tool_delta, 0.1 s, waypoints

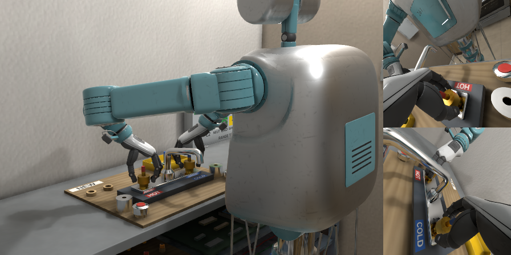R -6 475 1487, 1 100 1, -100 1 -3, 41, tips 15 19 124, 24 74 125, 7 75 125. L -145 474 1338, 0 100 0, -99 -1 -17, 41, tips 15 -19 124, 23 -75 126, 6 -74 125. Base. Camera 546, 0 23 97, 100 0 0

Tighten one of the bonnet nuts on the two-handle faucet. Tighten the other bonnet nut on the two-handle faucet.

R499500499500501446499t499499500i500499500m500499500 L500500500500500445501t500500500i501500500m500500500 B500500500
